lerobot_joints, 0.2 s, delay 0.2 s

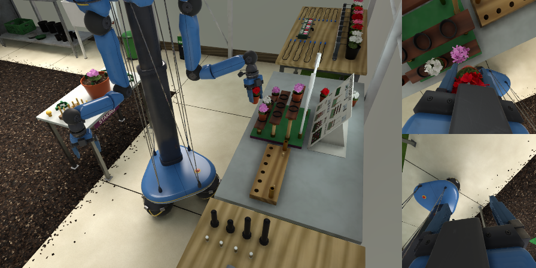R joints 52 -8 114 0 -105 -52, 266 -451 165, 0 0 -100, 0 -100 0, 94. L joints 56 -8 122 13 -102 -43, 307 470 222, 29 4 -96, 17 -99 1, 52. Torso joints 778. Base. Camera 1402 -206 1097, -72 22 -66, 36 93 -8
{"right_j1.pos": 51.7, "right_j2.pos": -8.5, "right_j3.pos": 113.6, "right_j4.pos": 0.0, "right_j5.pos": -105.1, "right_j6.pos": -51.7, "right_grip.pos": 100, "left_j1.pos": 56.4, "left_j2.pos": -7.8, "left_j3.pos": 121.6, "left_j4.pos": 13.0, "left_j5.pos": -101.7, "left_j6.pos": -42.6, "left_grip.pos": 56, "t1.pos": 777.6, "forward.pos": 0.0, "left.pos": 0.0, "turn_left.pos": 0.0}

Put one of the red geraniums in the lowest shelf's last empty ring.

{"right_j1.pos": 51.7, "right_j2.pos": -8.5, "right_j3.pos": 113.6, "right_j4.pos": 0.0, "right_j5.pos": -105.1, "right_j6.pos": -51.7, "right_grip.pos": 100, "left_j1.pos": 70.1, "left_j2.pos": -1.3, "left_j3.pos": 117.9, "left_j4.pos": 14.2, "left_j5.pos": -105.4, "left_j6.pos": -48.0, "left_grip.pos": 52, "t1.pos": 777.6, "forward.pos": -0.1, "left.pos": -0.1, "turn_left.pos": 0.0}
